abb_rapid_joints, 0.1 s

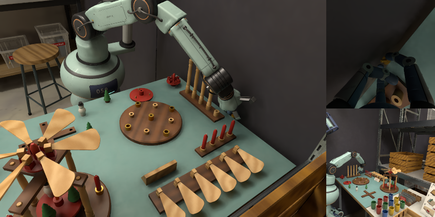R joints -22 53 68 47 45 79, 555 397 830, 0 61 -79, 0 -79 -61, 31, tips 0 28 102, 18 11 147, -19 11 146. Torso joints 236. Base. Camera 1016 -296 1432, -65 44 -62, 54 84 4
MoveAbsJ [-22.5,53.0,68.4,46.9,44.6,78.7], vmax, fine, tool0;
g_MoveTo 31.3;
Set_thumb [0.0,28.1,102.5];
Set_index [18.2,11.0,146.9];
Set_middle [-18.7,10.8,146.5];
Set_torso [236.2];
Set_base [0.0,0.0,0.0];

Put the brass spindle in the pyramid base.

MoveAbsJ [-22.6,53.4,68.3,47.1,44.3,78.4], vmax, fine, tool0;
g_MoveTo 31.1;
Set_thumb [0.0,28.0,102.2];
Set_index [18.7,11.5,147.0];
Set_middle [-18.7,11.1,146.5];
Set_base [-0.2,0.1,0.0];
